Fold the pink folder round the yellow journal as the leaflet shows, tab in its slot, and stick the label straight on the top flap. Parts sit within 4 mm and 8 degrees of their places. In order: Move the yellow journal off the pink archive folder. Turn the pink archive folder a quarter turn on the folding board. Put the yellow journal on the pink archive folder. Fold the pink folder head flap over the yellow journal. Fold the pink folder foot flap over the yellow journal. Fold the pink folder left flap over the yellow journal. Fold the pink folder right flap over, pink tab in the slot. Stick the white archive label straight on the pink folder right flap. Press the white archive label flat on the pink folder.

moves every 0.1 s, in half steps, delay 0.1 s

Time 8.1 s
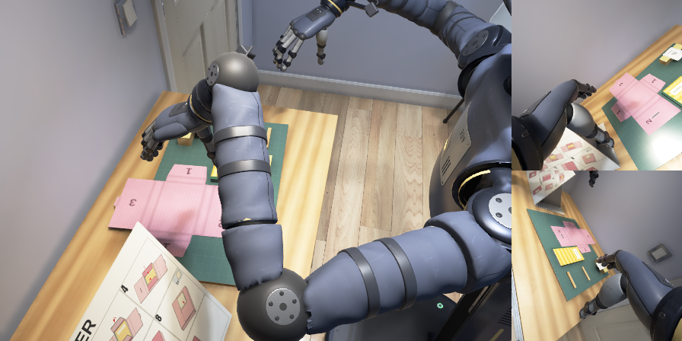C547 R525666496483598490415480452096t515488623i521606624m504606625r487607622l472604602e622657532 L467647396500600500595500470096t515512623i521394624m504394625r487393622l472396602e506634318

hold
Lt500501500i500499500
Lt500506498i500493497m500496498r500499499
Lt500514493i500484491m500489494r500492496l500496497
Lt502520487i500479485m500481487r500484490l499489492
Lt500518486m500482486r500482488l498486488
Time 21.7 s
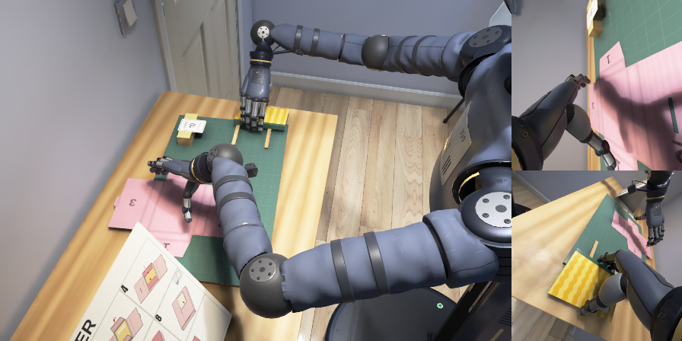C547 R500714504500600500481500402096t515492624i521607623m504600625r487600621l472600605e577672515 L448710422450582471549499413096t515536606i521370607m504370608r487369604l469375583e505658338

Rt500517503i499492502m500496500
Rt500522503i499489503m500494501
hold
R502500500t501512500i500495502m500494500r500497500l500498501
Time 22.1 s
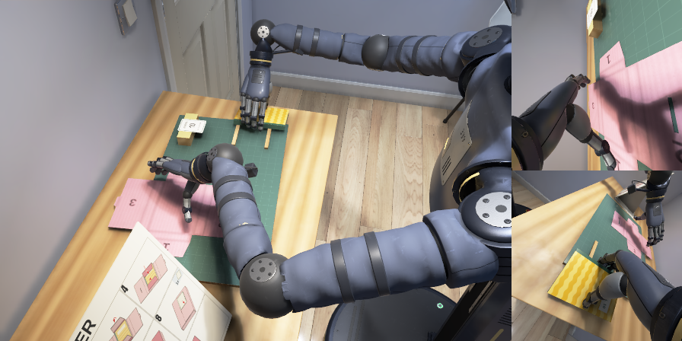C547 R500714504500600500481500402078t515506627i520599626m504599626r487600621l472600605e577671515 L448710422450582471549499413096t515536606i521370607m504370608r487369604l469375583e505658338

R502492500t501507500
R500476498t501504499i500497501
R496434489498498500500t500499499r500498500l500498501
R494402479500496500500t499480497i501504498m500505500r500503500l500502499
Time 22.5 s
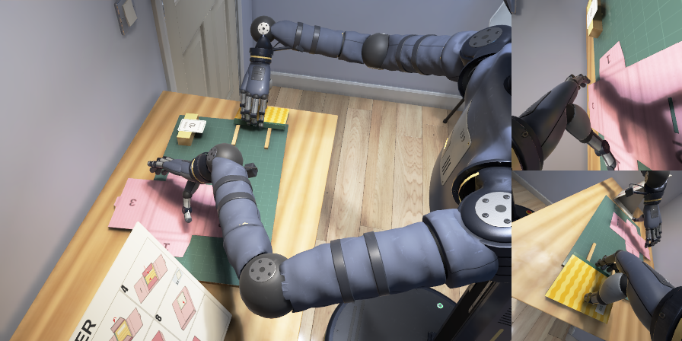C547 R500710503500600500481500402066t516514627i520595627m504594625r487597621l472598606e577671516 L448710422451582471549499413096t515536606i521370607m504370608r487369604l469375583e505658338

R495428485500496500500 L502496498
Rt500486498 L502496498
R500500500
hold
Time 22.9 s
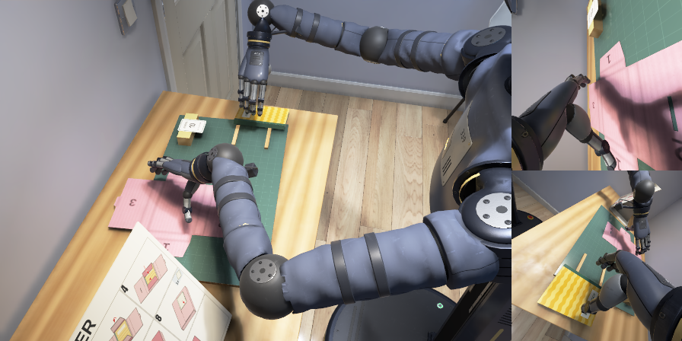C547 R499698500500600500484500401089t515495624i521599625m504599625r487600621l472600605e575666516 L448709422450582471549499413096t515536606i521370607m504370608r487369604l469375583e504658338

hold
hold
R501502504t500495499i500504500m500505500r500505500l500503498
R502506508t500487495i500513495m500514496r500513497l500509494
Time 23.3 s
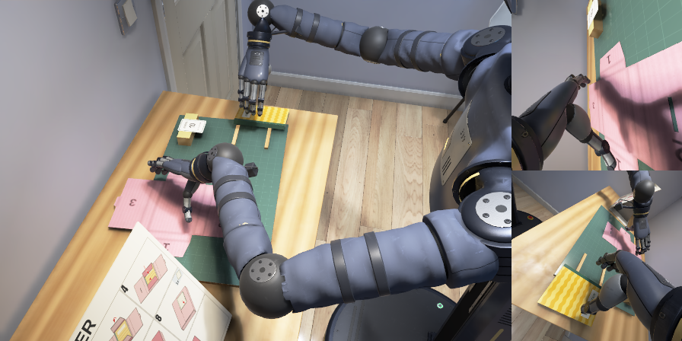C547 R499698501500600500484500401090t515495624i521600625m504599625r487600621l472600605e575666516 L448709422450582471549499413096t515536606i521370607m504370608r487369604l469375583e504658338

R504508509t500485494i500513494m500515495r500514495l501509494
R504508509i500510495l500509494
R504508509i500508495r500504498
R502510508i500507496
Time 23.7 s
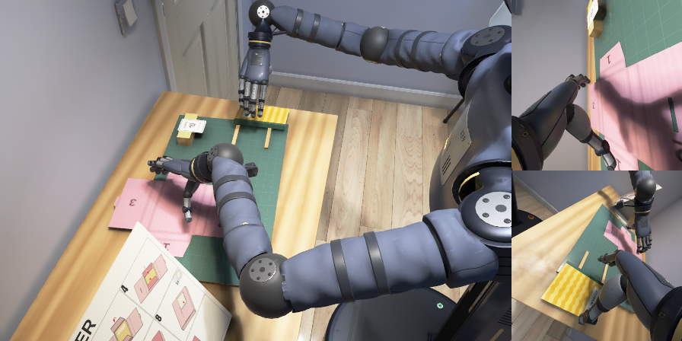C547 R500700503500600500484500401096t515480618i521611622m504615621r487615617l472611597e576667516 L448709422450582471549499413096t515536606i521370607m504370608r487369604l469375583e504658338

R502510508500502500500l500501499
R502510508
R504510509i500504497
R504510507i500504497
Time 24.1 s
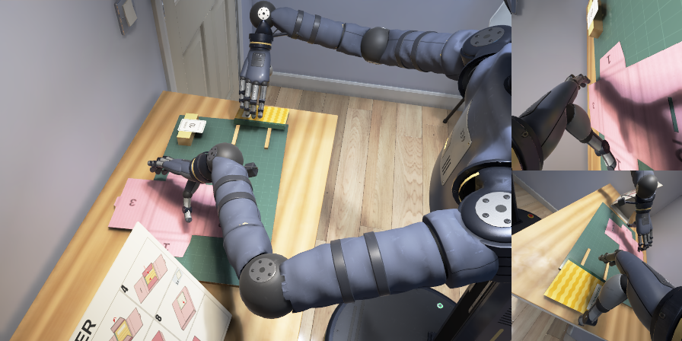C547 R500702505500600500483500401096t515479618i521613621m504615620r487616617l472612596e576667517 L448709422450582471549499413096t515536606i521370607m504370608r487369604l469375583e504658338

R501510506i500504497
R501510504
R500508502
hold
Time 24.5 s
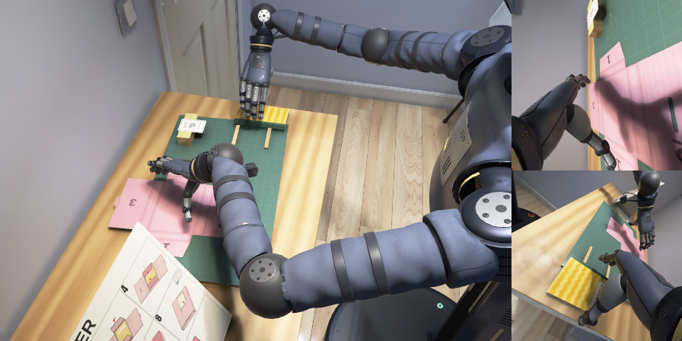C547 R501704506500600500483500401096t515479618i521613621m504615620r487616617l472613596e577668517 L448709422450582471549499413096t515536606i521370607m504370608r487369604l469375583e504658338

hold
hold
R500510498
R500524498
R500538500
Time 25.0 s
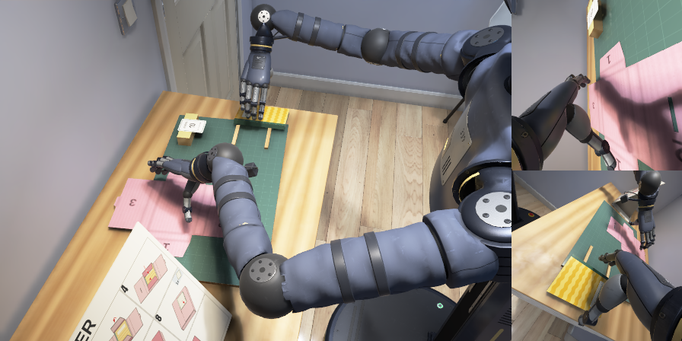C547 R501705506500600500483500401096t515479618i521613621m504615620r487616617l472613596e577668516 L448709422450582471549499413096t515536606i521370607m504370608r487369604l469375583e504658338

R500542500
R500536500
R500522500
R500510500
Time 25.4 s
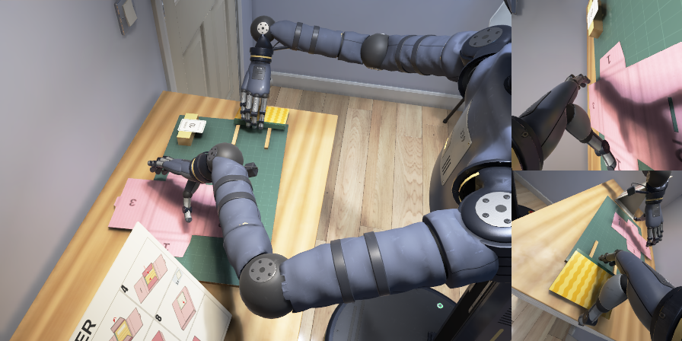C547 R501713506500600500483500401096t515479618i521613621m504615620r487616617l472613596e577671515 L448709422450582471549499413096t515536606i521370607m504370608r487369604l469375583e504658338

hold
hold
hold
Rt500507505i500488505m500491505r500491505l500492506
Rt500511506m500487505r500488505l500489508
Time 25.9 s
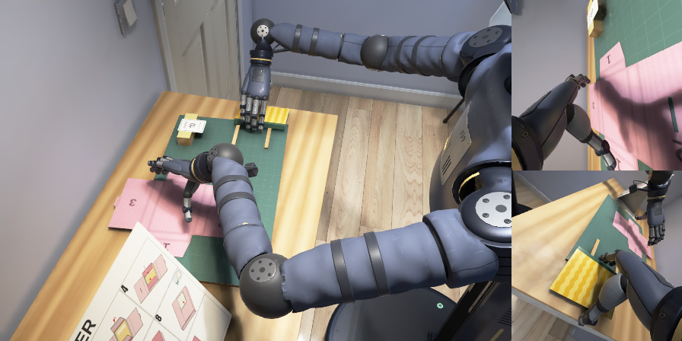C547 R501715506500600500483500401096t515479618i521613621m504615621r487615617l472612596e577671515 L448709422450582471549499413096t515536606i521370607m504370608r487369604l469375583e504658338

Rt500514505m500487503r500488504l500490507
Rt500505502m500499500r500492501l500494504
Rt500508502i500496501m500502500
Rt500506501i500496501m500502500
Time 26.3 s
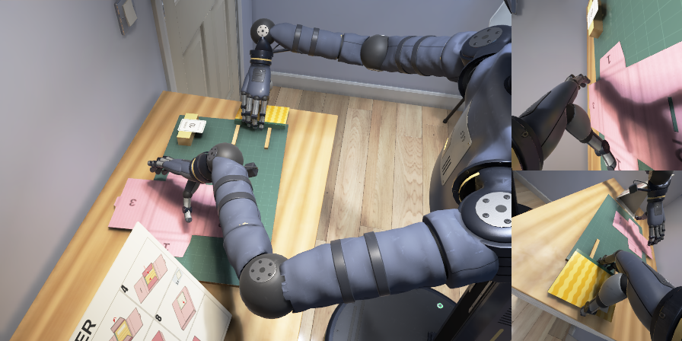C547 R501715506500600500483500401096t515491624i521602626m504604625r487601622l472600605e577671515 L448709422450582471549499413096t515536606i521370607m504370608r487369604l469375583e504658338

Rt500511502i500493501m500495501r500497500l500499501
Ri500495500r500496500l500498501
R500494500t500507502i500496500r500496500
R500484502t500507501i500498499m500498500l500498501
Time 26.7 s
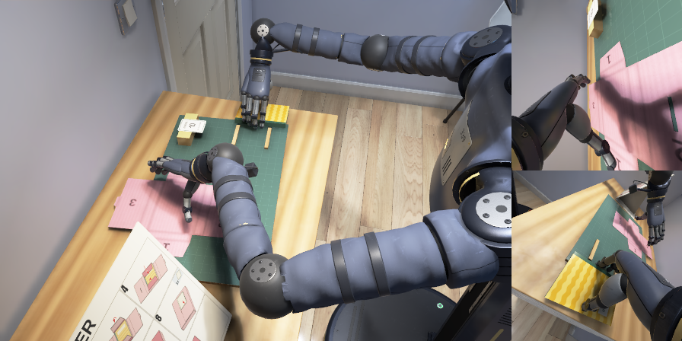C547 R501714506500600500483500401083t515499626i521593628m504601626r487597622l472597606e577671515 L448709422450582471549499413096t515536606i521370607m504370608r487369604l469375583e504658338

R500466500t500507501i500499499m500498500
R499444494t500505501i500501498l500501500
R497434484t500504500m500498500r500504500l500504498
R494438469500498500500t500505500i500501498
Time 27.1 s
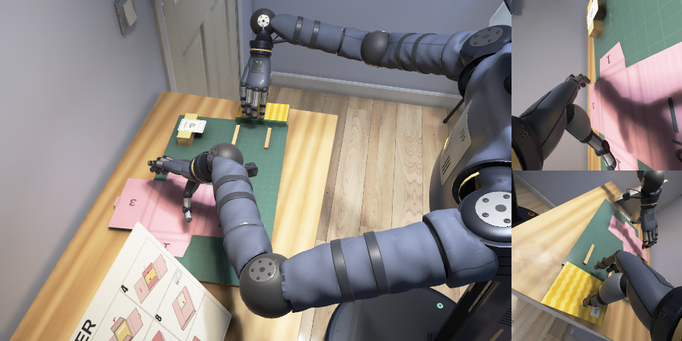C547 R500705505500600500483500401072t515507627i520588628m504599626r487596622l472596607e577669516 L448709422450582471549499413096t515536606i521370607m504370608r487369604l469375583e504658338

R494456469t500487498i501510499m500500499
R495480485i501511499m500502500 L500498498
L500498498500498500500
Rt500495498i500502499m500501500
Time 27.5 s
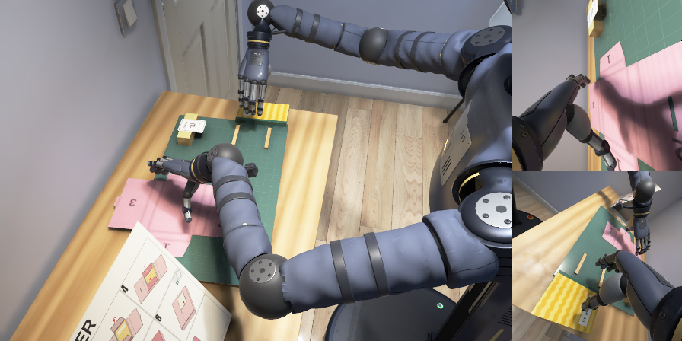C547 R499698500500600500484500401087t515497626i521598626m504599625r487599622l472598605e575667516 L448709422451582471549499413096t515536606i521370607m504370608r487369604l469375583e504658338

Rt500498499
hold
Le508526500
Le517552503
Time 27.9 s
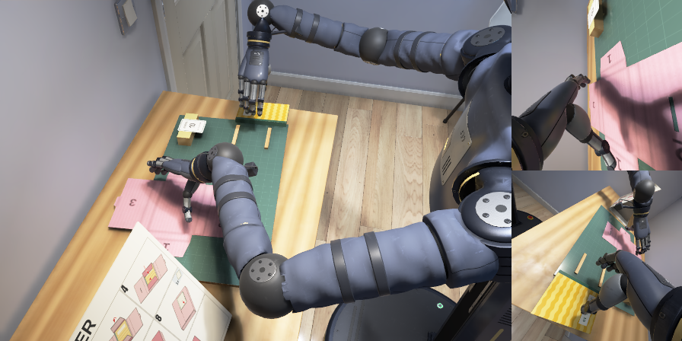C547 R499698500500600500484500401090t515494624i521599625m504599625r487599622l472599605e575667516 L448709422451582471550499413096t515536606i521370607m504370608r487369604l469375583e504658338

L500500500e521558504
Le524556507
Le527556511
Le527556515
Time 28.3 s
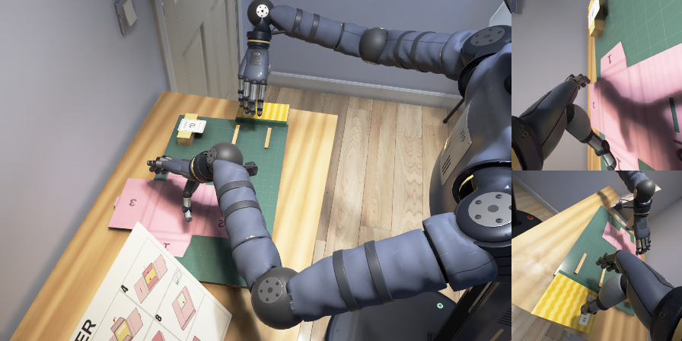C547 R499698501500600500484500401090t515494624i521599625m504599625r487599622l472599605e575667516 L448709422451582471550499413096t515536606i521370607m504370608r487369604l469375583e509669339

Le528554519
Le531552522
R500498500 Le534548526
Le527536521
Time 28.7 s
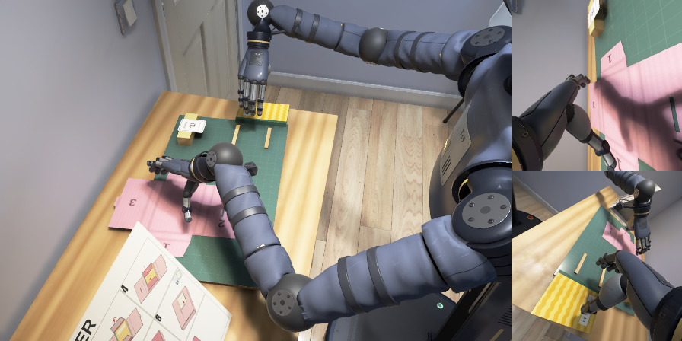C547 R499698500500600500484500401090t515494624i521599625m504599625r487599622l472599605e575667516 L448709422451582471549499413096t515536606i521370607m504370608r487369604l469375583e515681343

L500500498
L500500498
hold
hold
L502526502
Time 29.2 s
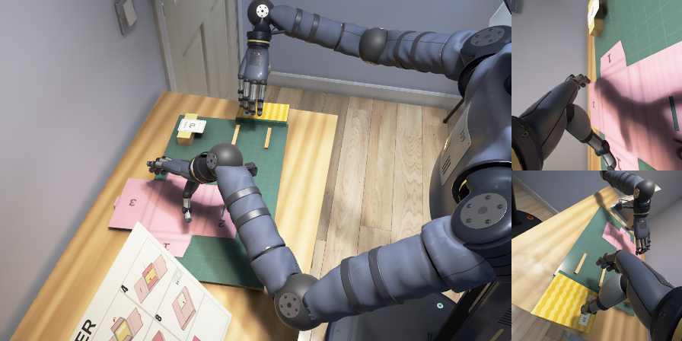C547 R499698500500600500484500401090t515494624i521599625m504599625r487599622l472599605e575667516 L448709422451582471549499413096t515536606i521370607m504370608r487369604l469375583e518686346

L500548502
L500548500
L500532500
L500524500
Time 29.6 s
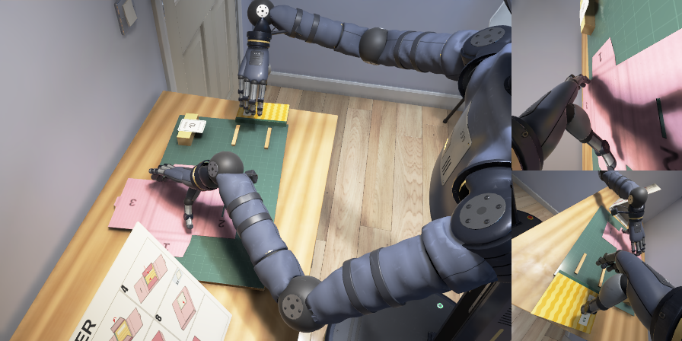C547 R499698500500600500484500401090t515494624i521599625m504599625r487599622l472599605e575667516 L448717422451582471550499413096t515536606i521370607m504370608r487369604l469375583e520688346

L502518500
L502516500
Li504502501
hold
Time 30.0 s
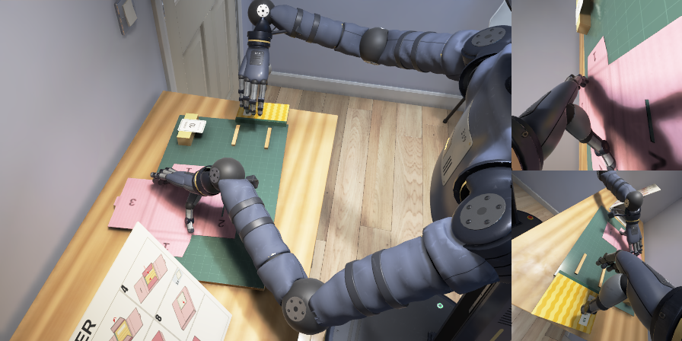C547 R500698500500600500484500401090t515494624i521599625m504599625r487599622l472599605e575667516 L448719422450582472549500413096t514537606i518369606m504370608r487369604l469375583e521689346

Lt501500501i505502502
L502510498
L512512500t502499501i506503503
L523514502496502499500i507503503
L535514503496516499500
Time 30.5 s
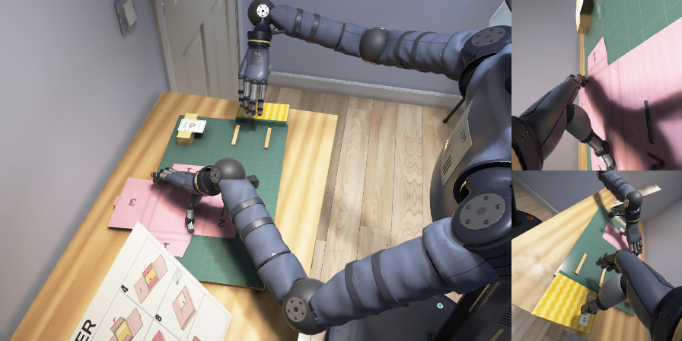C547 R499698500500600500484500401090t515494624i521599625m504599625r487599622l472599605e575667516 L449720422450582472550500413096t513537606i518369605m504370608r487369604l469375583e522690345

L544512504497530496500t504500500i508504504
L545512503497536496500t504500500i508505504
L546514505495538497500t505500500i509505504
L546514505495538497500i509505504
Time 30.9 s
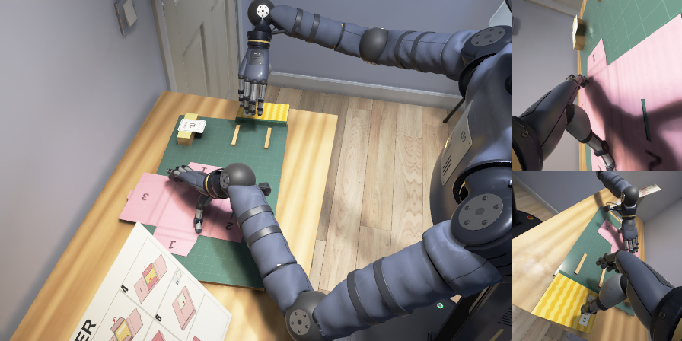C547 R499698500500600500484500401090t515494624i521599625m504599625r487599622l472599605e575667516 L456719424445582481534501406096t513536606i518369606m504370608r487369604l469375583e523691339

L548514505495538497500i510505504
L548514505495540497500i511505503
L545514503495540497500t503499501
L545516503496538499500i511504503
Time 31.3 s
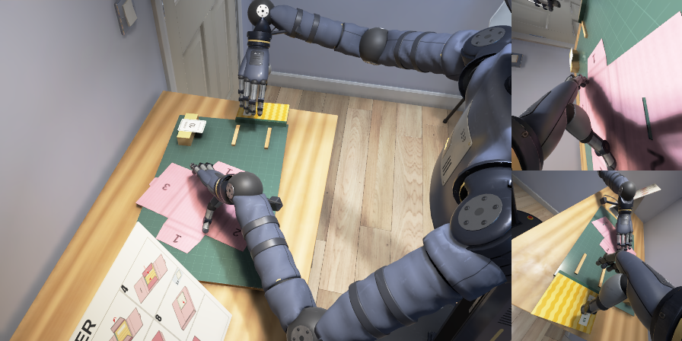C547 R499698500500600500484500401090t515494624i521599625m504599625r487599622l472599605e575667516 L465719426442581496507501400096t515537605i518370607m504370608r487369604l469375583e523689331

L547516503494538499500i511504503
L547516503493540497500i512504503
L546516505493540497500
L546516505494540499500t502498502
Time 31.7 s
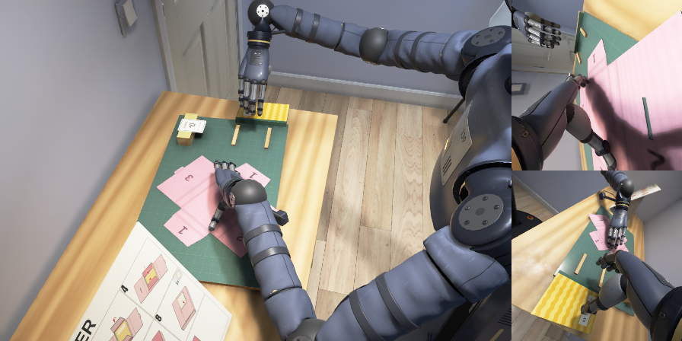C547 R499698500500600500484500401090t515494624i521599625m504599625r487599622l472599605e575667516 L474719428443581512480501402096t516537606i519370607m504370608r487369604l469375583e522686325

L545516503494540499500i512504503
L531516500492540500500
L514518497492540500500i512504504
L504518497494540501500i513505504
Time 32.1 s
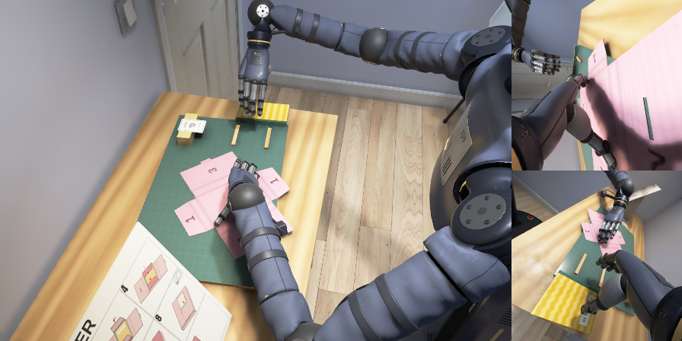C547 R499698500500600500484500401090t515494624i521599625m504599625r487599622l472599605e575667516 L482719429448581527455501411096t516537606i520370607m504370608r487369604l469375583e520682322

L501518496494540501500
L501518496492540502500t500498502
L501518494492542502500
L501518494495542503500i513506503
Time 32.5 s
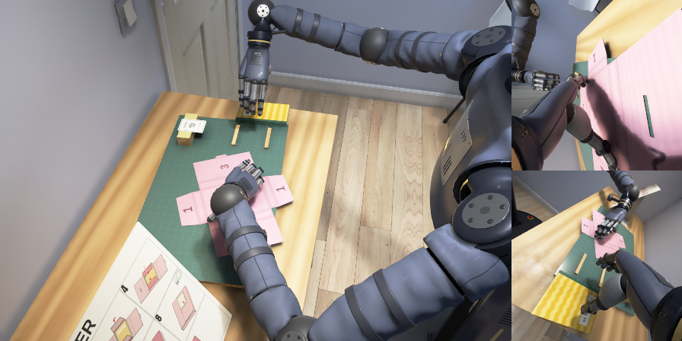C547 R500698500500600500484500401090t515494624i521599625m504599625r487599622l472599605e575667516 L482719430457581540433501426096t517537606i520369607m504370608r487369604l469375583e517679324

L501518496495538503500t499498501
L501518496495526503500
hold
Li513507504
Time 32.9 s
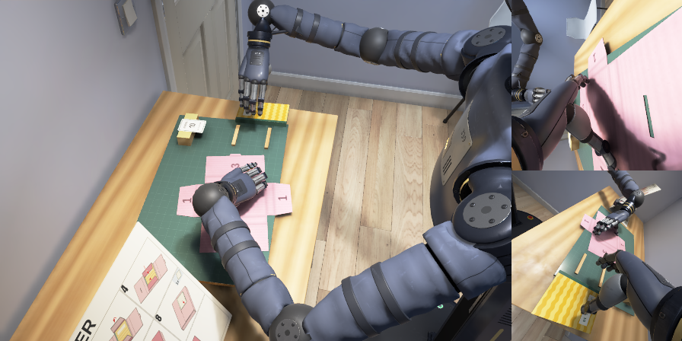C547 R500698501500600500484500401090t515494624i521599625m504599625r487599622l472599605e575667516 L483719430468581548418502443096t515536606i520369606m504370608r487369604l469375583e516679328

Lt500498502
Rt500496499i500503500m500504500r500505500l500504498 L503516493495508505500
Rt500489496i500512496m500513497r500513497l500507496 L509516492495514505500i513507505
Rt500484493i500516493m500515495r500513495l500512492 L514516489495518505500
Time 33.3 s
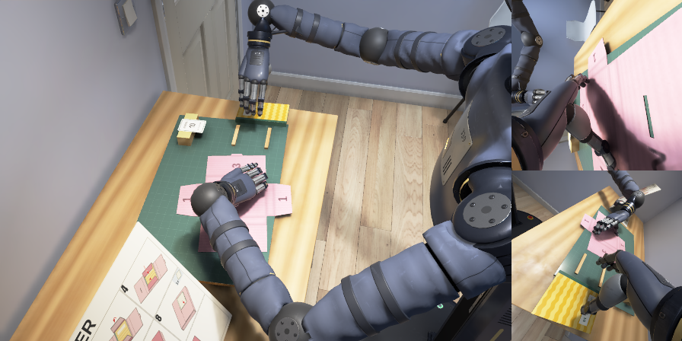C547 R500698501500600500484500401095t515492624i521602625m504602625r487603622l472601604e575667516 L483719430469581549417501445096t515536606i521370606m504370608r487369604l469375583e515679328

Rm500512495r500511495l500509494 L510516490495514505500
hold
L503510493
Rr500501499l499504497 L503500493t502499501
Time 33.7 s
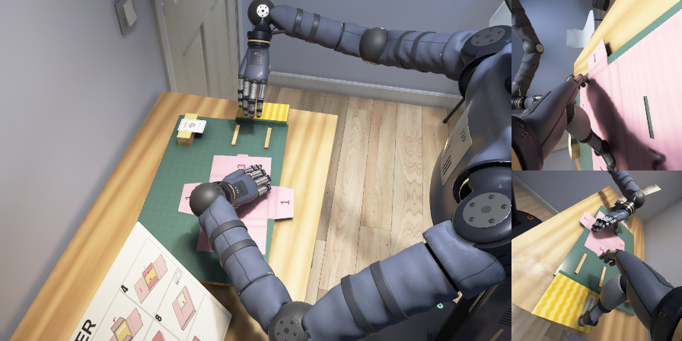C547 R499698501500600500484500401096t515478617i521616619m504617620r487616616l473610598e575667516 L485719430472582551414502449096t514536606i522370607m504370608r487369604l469375583e515678329

L501478496i511507504
L501458496495500505500t500501500
L505454493494480499500t499501499i503503502
L510462488491460494500i494495498e497476464
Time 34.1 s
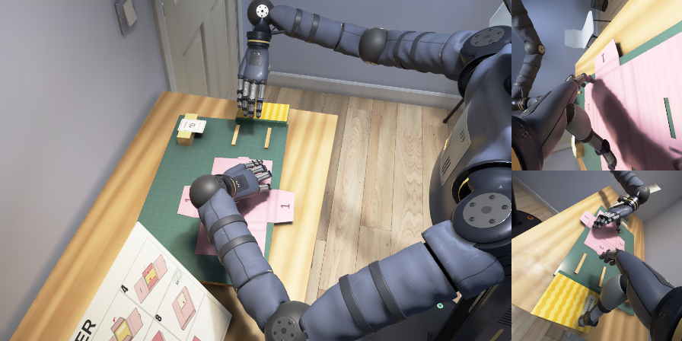C547 R499698500500600500484500401096t515478617i521616618m504617620r487617616l472613596e575667516 L485713429470583548415499448096t515535607i533377611m504370608r487369604l469375583e514676328

L515474481490450490500i492494497e500478459
L516480478491448487500i492495497e504482460
L516484476493446485500i494498498
L516484476495446485500
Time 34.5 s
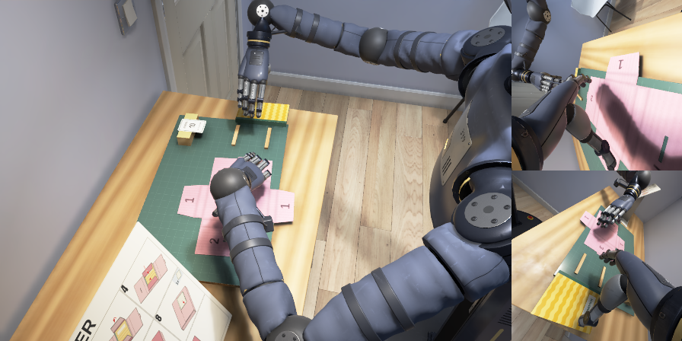C547 R499698500500600500484500401096t515478617i521616618m504617620r487617615l472613596e575667516 L488708424463588529440501420096t515536606i524371608m504370608r487369604l469375583e514672320

L516486476497446484500
L515488475499446484500
R502504508498500500500 L515488473499448484500
R503510516496498501500 L515490473501448484500
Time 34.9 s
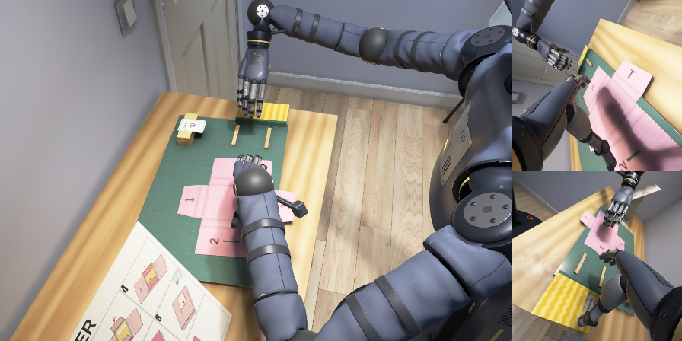C547 R499698501500600500484500401096t515478617i521616618m504617620r487617615l472613596e575667516 L491705418465593512477504403096t515536606i522370607m504370608r487369604l469375583e516671314

R504512522494498501500 L515490475503446483500
R504512522494498501500 L513490473503446485500
R504510520494498501500 L513492471505446485500
R504512518494500501500 L515492471507446486500
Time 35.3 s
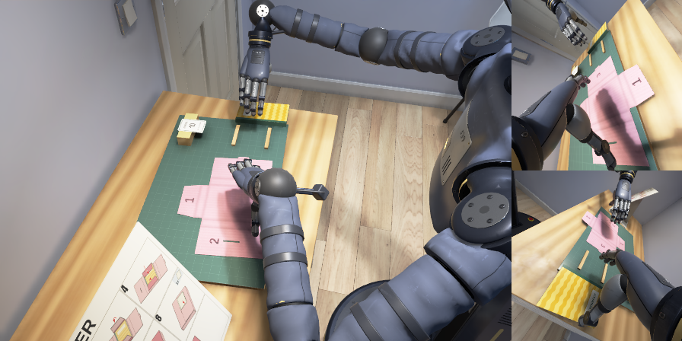C547 R500700505500600495485495401096t515478617i521616618m504617620r487617615l472613596e575667516 L494703411474596501518506402096t515536606i522370607m504370608r487369604l469375583e519673310

R504512518494500501500 L515492471507446486500
R504514518494498501500 L515492471510446488500
R503514516494498501500 L515492471510446490500
R503516514494498501500 L515494471510446490500
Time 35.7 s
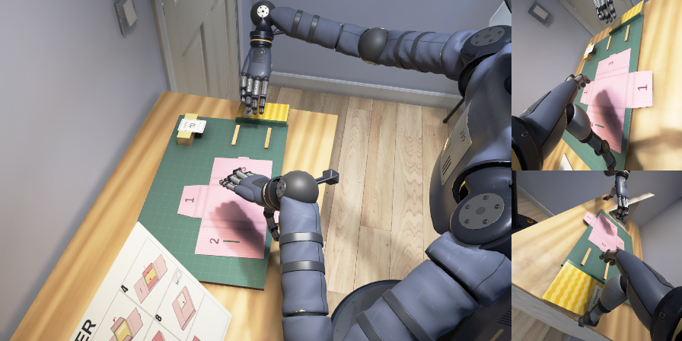C547 R501703509499600491486490401096t515478617i521616618m504617620r487617615l472613596e575667516 L498701405483599500557509418096t515536606i522370607m504370608r487369604l469375583e523677308

R502518512494498501500 L515494471512446489500
R502518510496498501500 L516494470515446491500
R501510506498500500500 L516494468513446495500
L516494468514444497500
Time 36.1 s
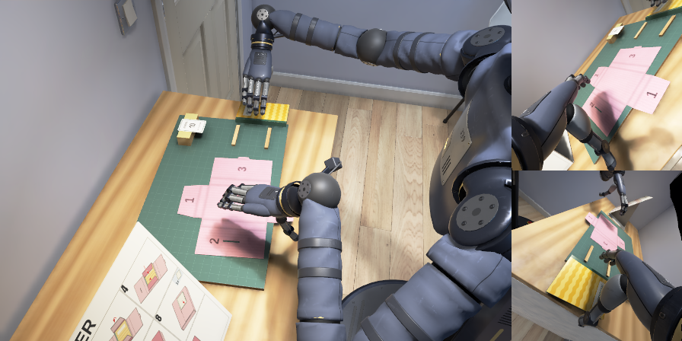C547 R501707511498599487487487402096t515478617i521616618m504617620r487617615l472613596e574667515 L501699398489599504585512449096t515536606i521370607m504370608r487369604l469375583e527682307

R500500500500500500500 L518494470514444497500
L517496472514450497500
L511498484508470498500
L503500495502490500500
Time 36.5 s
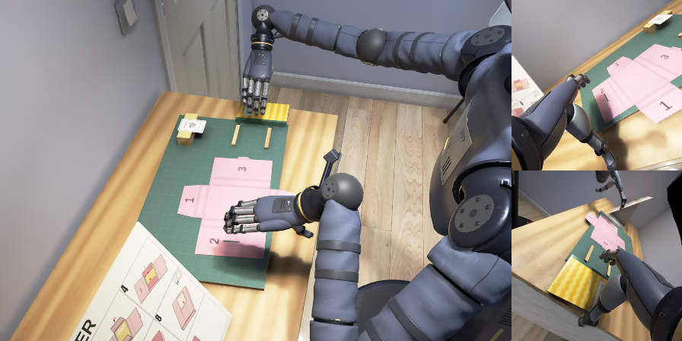C547 R501707511498599486487486402096t515478617i521616618m504617620r487617615l472613596e574667515 L504698392487599511598514487096t515536606i521370607m504370608r487369604l469375583e531688310

hold
hold
R499522496
R501544494
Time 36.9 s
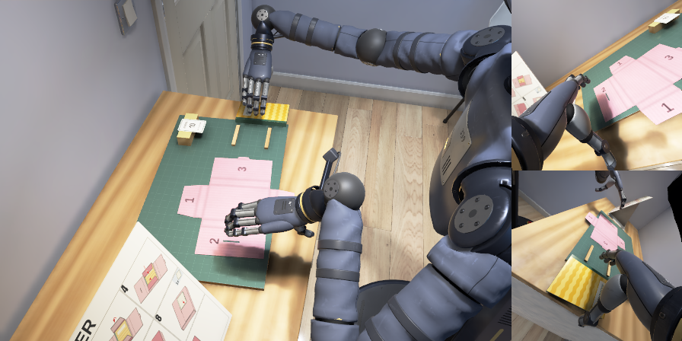C547 R501707511498599487487486402096t515478617i521616618m504617620r487617615l472614596e574667515 L505698392487599511598514488096t515536606i521370607m504370608r487369604l469375583e532689311

R501548494
R499536496
R500518498
hold
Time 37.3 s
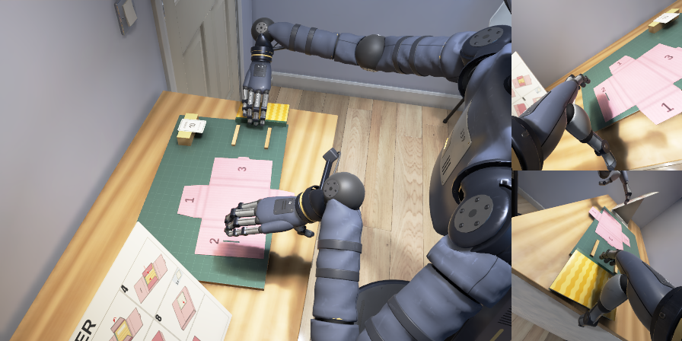C547 R501716510498599486487486402096t515478617i521616618m504617620r487617615l472614596e573670513 L505698392487599511598514488096t515536606i521370607m504370608r487369604l469375583e532689311

hold
R500500500t500504503i500494504m500495503r500497502l500496503
Rt500512506i500486507m500487506r500489506l500489508
Ri500484506m500487505r500489506
Rt500512504i500491503m500488502r500489503l501490506
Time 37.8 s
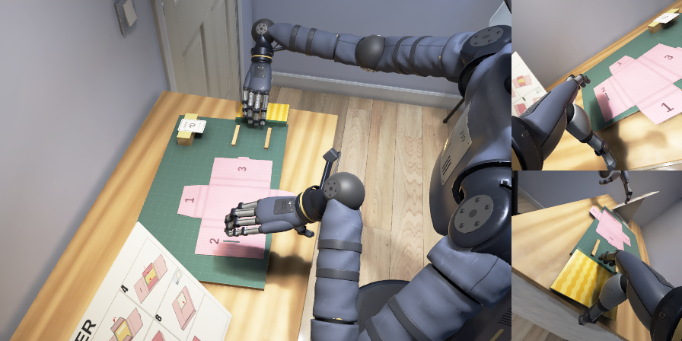C547 R501717510498599487487486402096t515482620i521610622m504611623r487613618l472609599e573670513 L505698392487599511598514488096t515536606i521370607m504370608r487369604l469375583e532689311

Ri500501500m500498501r500491501l501496502
Rt501510503i500497501m500498501l500497502
Rt501520504i499489503m500494501
Rt501529504i499483504m500491500r500495501
